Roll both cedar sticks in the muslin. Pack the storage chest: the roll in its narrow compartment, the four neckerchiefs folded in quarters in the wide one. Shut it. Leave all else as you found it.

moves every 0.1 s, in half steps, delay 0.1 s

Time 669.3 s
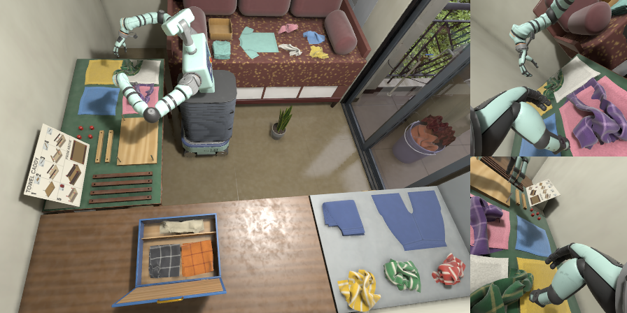C563 R325851626494600493443490419052t513507604i518572606m503572605e391827697 L351849548498600506532507406062t512498604i518423605m504423605e408817471

R490526497502470498500 L496536502498500500500
R492526496502470500500 L496536504
R492526496504472500500 L496534504
R492524498504472498500 L498532504
R494520498502476498500 L498530502498500500500
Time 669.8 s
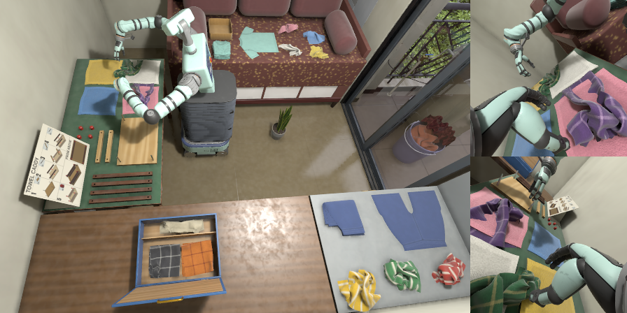C563 R322860625497600494468493405052t513507604i518572606m503572605e386832690 L350859549498600506532506406062t512498604i518423605m504423605e407823472

R496516496502480500500 L498524500
R498510498502486500500 L500514502
R500504500500492500500 L502506502
R502500500 L502502500
R502498500
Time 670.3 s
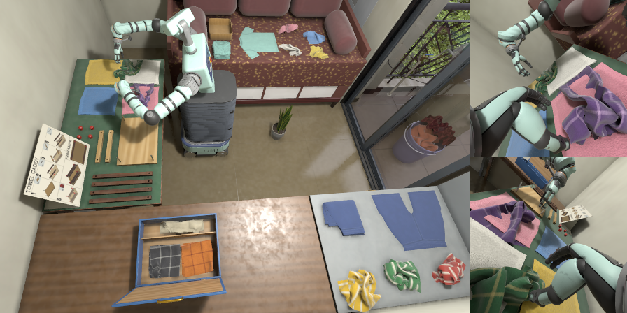C563 R321864624499600494482494402052t513507604i518572606m503572605e384834687 L349865549498600505532505406062t512498604i518423605m504423605e406825472

hold
hold
R502508500 L502506500
R502520500 L502516500
R500532498 L500526500
R500542496 L500534498
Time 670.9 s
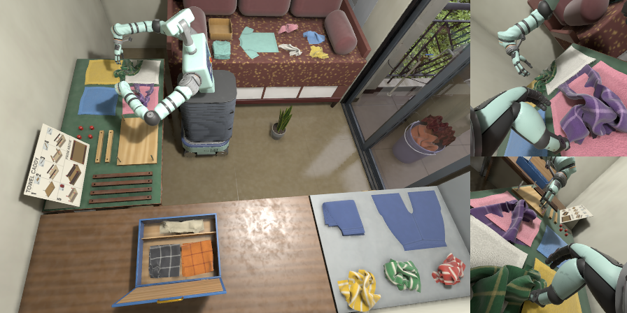C563 R321867624499600494482494402052t513507604i518572606m503572605e385836686 L349868549498600505532505406062t512498604i518423605m504423605e406827473

R502546498 L500540498
R502544498 L500540500
R500546498 L502540500
R500544498 L502536498
R502538498 L502532498
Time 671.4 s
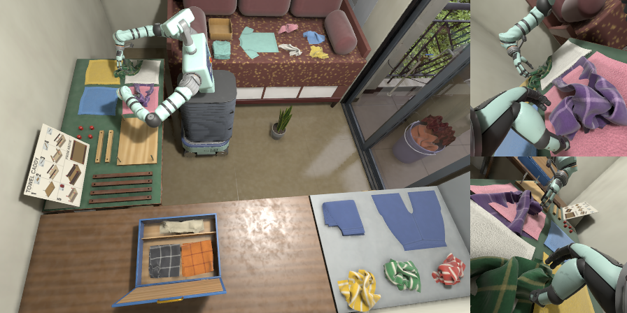C563 R320879623499600494482494402052t513507604i518572606m503572605e386842685 L348878549498600505532505406062t512498604i518423605m504423605e407833473

R502528498 L502524500
R502518498 L502516500
R502512500 L502508500
R502504500 L502502500
hold
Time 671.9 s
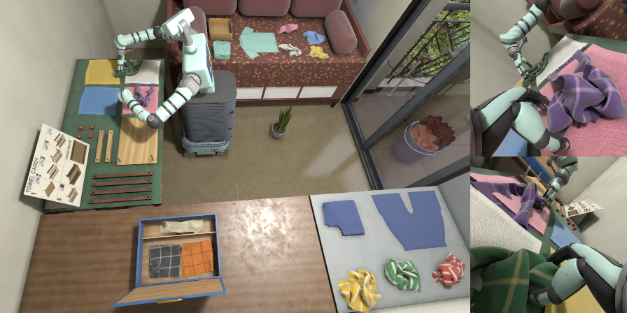C563 R320888623499600494482494402052t513507604i518572606m503572605e386846683 L348885548498600505532505406062t512498604i518423605m504423605e408837474

L502498500
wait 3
Rt500506500i500496500m500495500 Lt500494500i500507500m500505500
hold
Rt500506500i500496500m500495500 Lt500494500i500507500m500505500
Rt500505500i500495500m500495500 Lt500495500i500506500m500505500
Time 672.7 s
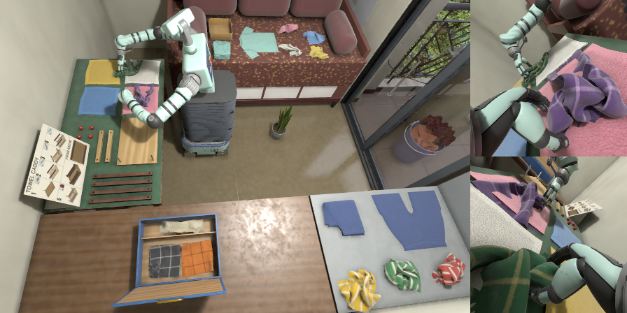C563 R320888623499600494482494402045t513511604i518569606m503568605e386846683 L348885548498600505532505406054t513494604i518428605m504427605e408837474

Ri500495500m500495500 Lt500495500i500506500m500505500
Rt500504500i500495500m500495500 Lt500495500i500505500m500505500
Rt500504500i500494500m500495500 Lt500496500i500505500m500505500
Rt500504500i500494500m500495500 Lt500496500i500504500m500505500
Rt500504500i500494500m500495500 Lt500496500i500504500m500505500
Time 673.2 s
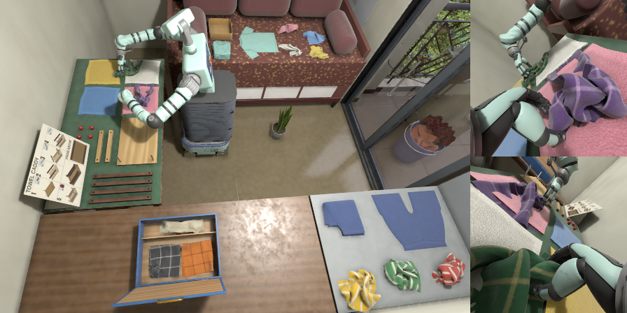C563 R320888623499600494482494402032t513517604i518562606m503561605e386846683 L348885548498600505532505406040t513487604i518436605m504434605e408837474

Rt500504500i500493500m500495500 Lt500496500i500504500m500505500
Rt500504500i500493500m500495500 Lt500496500i500504500m500505500
Rt500504500i500493499m500495500 Lt500496500i500504500m500505500
Rt500504500i500493499m500495500 Lt500496500i500504500m500505500
Rt500505500i500494500m500495500 Lt500496500i500504500m500505500
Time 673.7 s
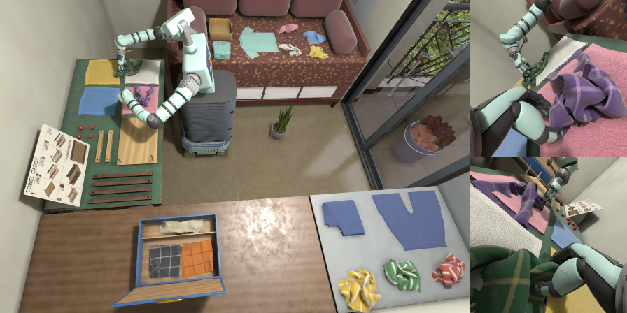C563 R320888623499600494482494402018t513522605i518552606m503553605e386846683 L348885548498600505532505406027t513482604i518442605m504442605e408837474

Rt500505500m500495500 Lt500496500i500504500m500505500
Rt500505500i500495500m500495500 Lt500496500i500504500m500505500
Rt500505500i500494499m500495500 Lt500496500i500504500m500505500
Rt500505500i500494499m500495500 Lt500496500i500504500m500505500
Rt500506500i500495499m500495500 Lt500495500i500504500m500505500
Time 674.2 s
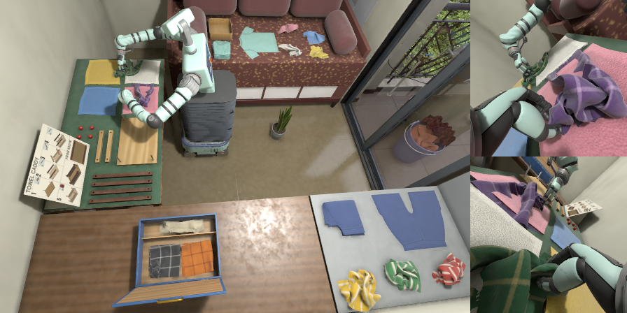C563 R320888623499600494482494402004t513529605i518544606m503546605e386846683 L348885548498600505532505406015t513477604i518448605m504449605e408837474

Rt500507500i500495499m500494500 Lt500495500i500504500m500505500
Rm500494499 Lt500495500i500505500m500505500
Rt500511497i499494498m501496498 Lt500495500i500505500m500506500
Rt501519493i498489495m501493496 Lt500495500i500505500m500506500
Rt502524490i497485493m501491495 Lt500495500i500505500m500505500
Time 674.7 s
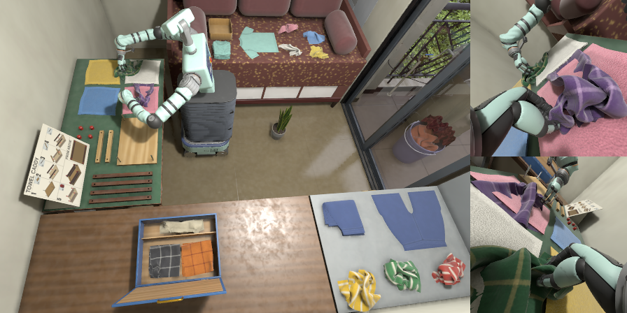C563 R320888623499600494482494402000t513529606i519543606m503542607e386846683 L348885548498600505532505406002t513470605i518454606m504457606e408837474

Rt501523491 Lt500493499i500506498m500504499
Lt500493498i500504498
Lt501485495i499508497m500506496
Lt502479493i498510496m501509496
Lt502477491i498511495m501509495
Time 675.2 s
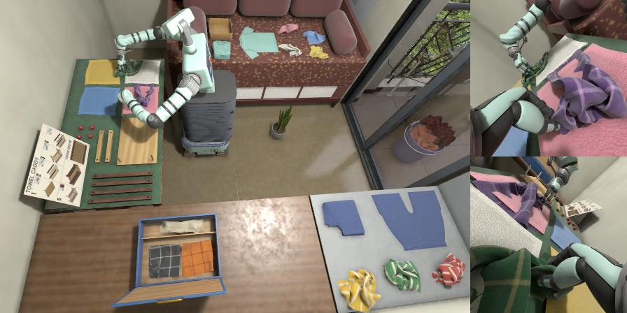C563 R320888623499600494482494402000t513530606i518542605m503542606e386846683 L348885548498600505532505406000t513471606i518459605m503459607e408837474

Li499511495
hold
Lt503478492
hold
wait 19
R504488500 L502488500
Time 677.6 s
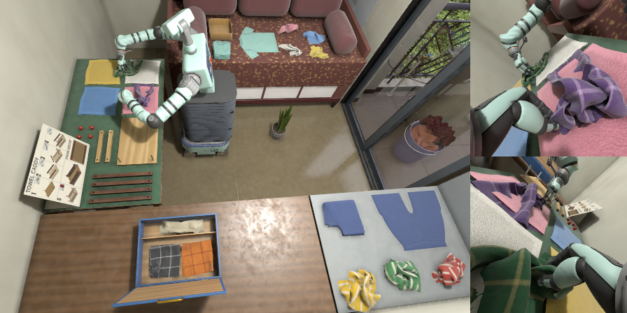C563 R320888623499600494482494402000t513530606i518542605m503542606e386846683 L348885548498600505532505406000t511470605i514458605m502460606e408837474

R504478500500502500500 L504478502502498500500
R506468502498506500500 L506468504502496500500
R508462502498508500500 L506462504502494502500
R506458502498508500500 L506458506502494502500
R506458500498506500500 L506458506502494500500
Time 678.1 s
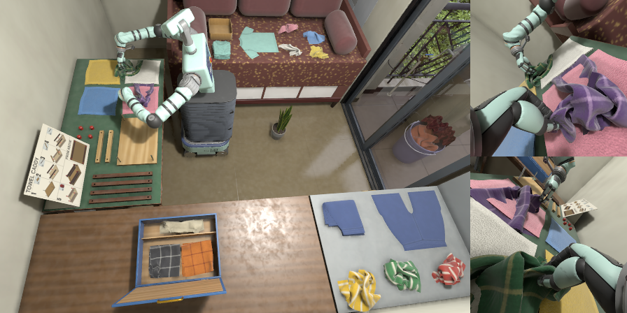C563 R321880623498600493477493403000t513530606i518542605m503542606e387843686 L349877550497600506536507407000t511470605i514458605m502460606e408833473

R506458502498506500500 L506458504502494500500
R506458502498506502500 L506458504502494500500e496474498
R508456502498508502500 L506458506502494500500
R510456503498508500500 L506458506502494500500
R510458503496508500500 L508458506504492502500
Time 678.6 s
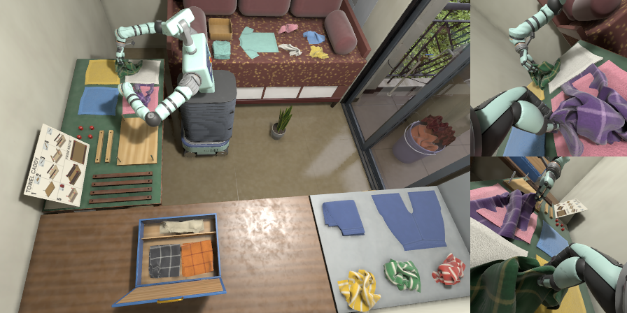C563 R322868624497600492470491405000t513530606i518542605m503542606e388838690 L350866551497600508541508409000t511470605i514458605m502460606e408826471

R510460503496510502500 L508458506504490502500
R510458503496512502500 L508458506504490502500
R512458503496512502500 L510458507504490502500
R512460505496512502500 L510458507504490502500
R512460505494512502500 L508460506504492502500
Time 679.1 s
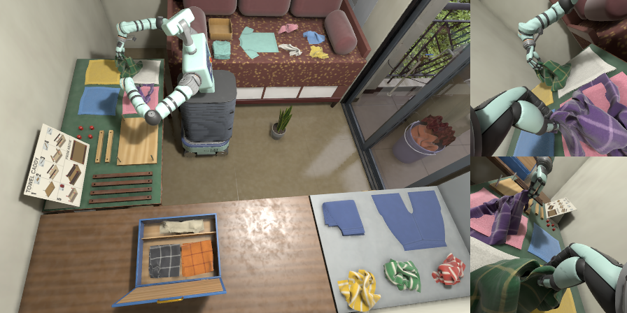C563 R324859624494599489461488409000t513530606i518542605m503542606e390834694 L351856553494599511549512414000t511470605i514458605m502460606e409821470

R512460503494510502500 L508460506504492502500
R512458503496510502500 L510458507504490502500
R512458503496512502500 L510458507504490502500
R514460503496512502500 L510458507504490504500
R514460505496512502500 L508460506504490504500
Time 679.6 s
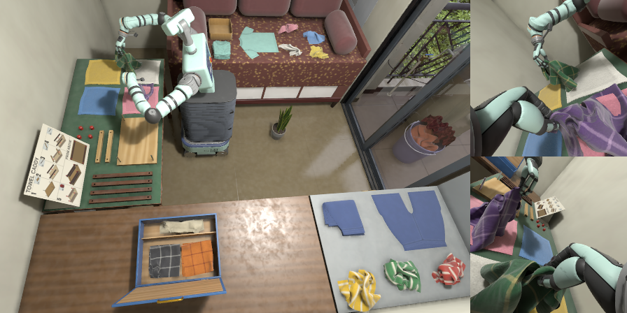C563 R327848625491599485452483414000t513530606i518542605m503542606e393829699 L353846555490599513556516419000t511470605i514458605m502460606e410815469

R512460503496510502500 L508460506504492502500
R510464503496508502500 L508466506504492502500
R508472502498508502500 L506472504504494502500
R506480502498506500500 L504480502502496500500
R504486500498504500500 L504486500
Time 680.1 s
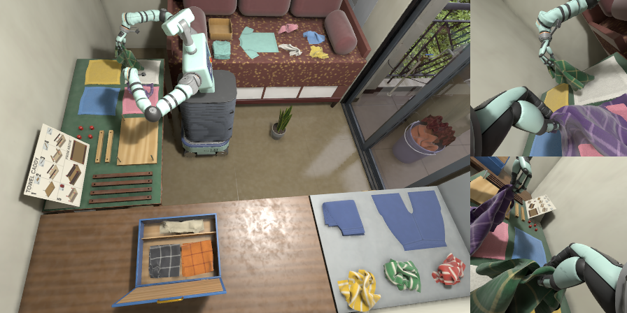C563 R329840626488598483445479419000t513530606i518542605m503542606e395824702 L354837556487598516562520424000t511470605i514458605m502460606e411811469

R504492500 L504492500
hold
L502496500
hold
hold
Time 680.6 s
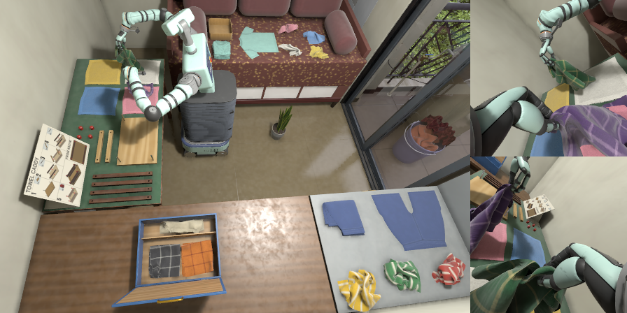C563 R329839626488598483443479420000t513530606i518542605m503542606e396823703 L354836557487598516562520424000t511470605i514458605m502460606e410810469

hold
R502496498
hold
hold
hold
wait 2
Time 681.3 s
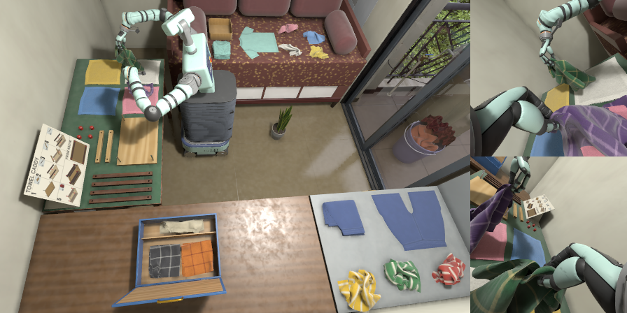C563 R329839626488598483444479420000t513530606i518542605m503542606e395823703 L354836557487598516562520424000t511470605i514458605m502460606e410810469

hold
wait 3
R508486498500502502500 L506486500502496502500
R514474499498504504500 L508472502504494504500
R520462499494508506500 L510458503506492508500
R524454499494510506500 L512446505508490508500
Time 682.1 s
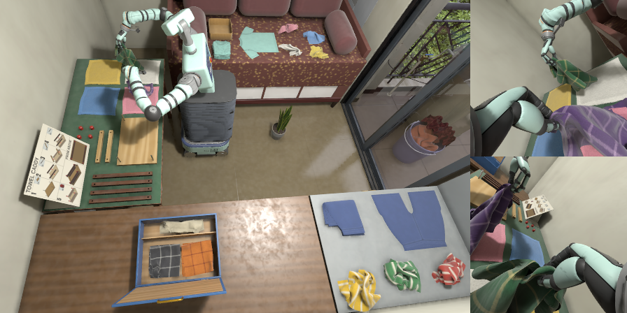C563 R330836626486597482443478421000t513530606i518542605m503542606e396822703 L355834557485598517564522426000t511470605i514458605m502460606e411808469

R526450499494510506500 L514442505510490509500
R526450499492512506500 L514444505508490508500
R526450497492512506500 L512444505508488508500
R526450497492510506500 L512442505510488509500
R526450499494510508500 L512442505509490511500
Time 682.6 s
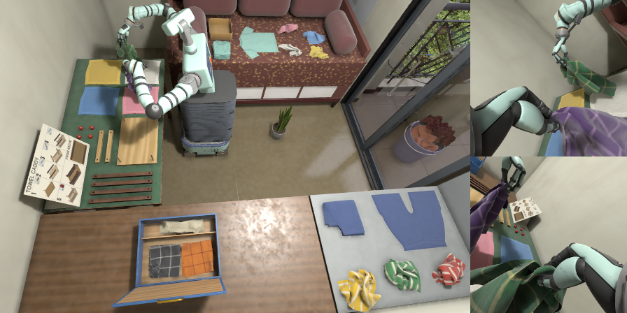C563 R337824625479595477436469430000t513530606i518542605m503542606e401815707 L357819558475594522569533435000t512470605i514458605m502460606e414802468

R526450499494510508500 L514444505507490510500
R526450497492510506500 L514444505508490508500
R528452498492510506500 L512444505508490508500
R528452496494510508500 L514444503507488510500
R530454494494510508500 L518446499509488513500
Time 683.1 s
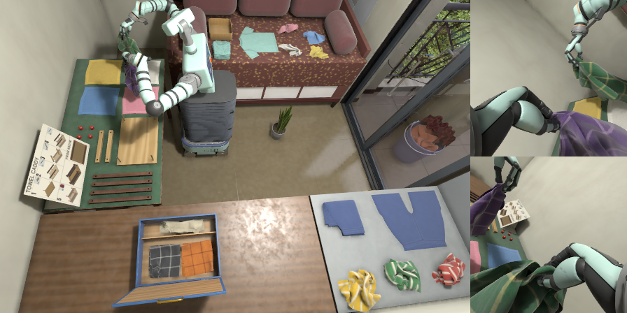C563 R344809625469591473431459440000t513530606i518542605m503542606e407806710 L360802560464590526572545446000t512470605i514458605m502460606e416794469

R534456492491510510500 L522448497509490513500
R537456488491510512500 L526446493507490514500
R537456486491508512500 L526446493507490516500
R537458488491508512500 L526450493509490517500
R537460488491510512500 L526450493509490515500
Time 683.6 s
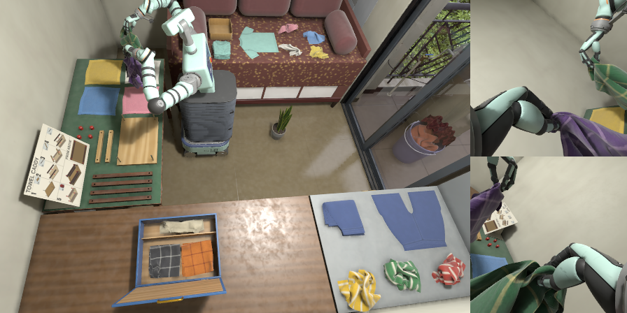C563 R352799622459586470431449449000t513530606i518542605m503542606e410802711 L365789559451582528570557457000t512470605i514458605m502460606e420790468

R537460486493510512500 L526448493507490514500
R537460486493508514500 L527448491507488516500
R539458486491508514500 L527450491509488517500
R539458486491508512500 L526448493509490517500
R537460486491508512500 L526450493507490514500
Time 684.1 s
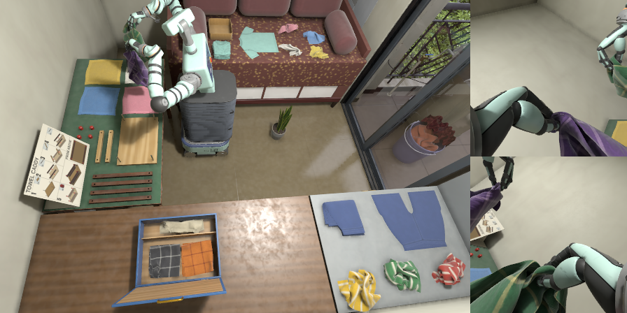C563 R361788619446578468433437460000t513530606i518542605m503542606e411796710 L371775557436571529564570469000t512470605i514458605m502460606e424785467

R531466488493508510500 L522458495505492512500
R525472491496506508500 L518466497505494510500
R518480493498504506500 L512476497504494508500
R512486497498502504500 L508484498502496506500
R506492498 L506490498
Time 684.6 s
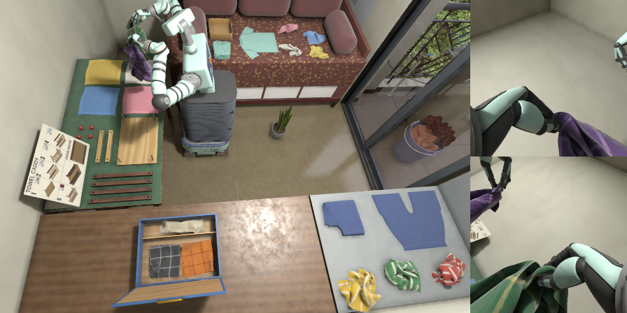C563 R368779616437571468437430468000t513530606i518542605m503542606e408791707 L376764555426562527558578478000t512470606i514458605m502460606e426781468

hold
hold
hold
hold
hold
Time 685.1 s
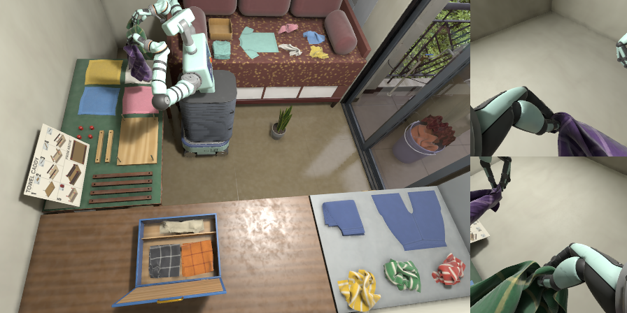C563 R369779616437571468437429468000t513530606i518542605m503542606e408791707 L376764555426562527558579478000t512470606i514458605m502460606e426781468

hold
hold
B500501501
B498504507
B496509515
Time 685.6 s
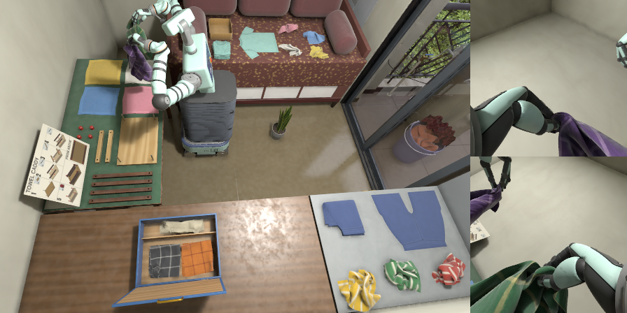C563 R369779616437571468437429468000t513530606i518542605m503542606e408791707 L376764555426562527558579478000t512470606i514458605m502460606e426781468

L506498494502500500500 B493515524
B490521534
L507496490 B488526542
B486530549
R504496498500502500500 B484534556
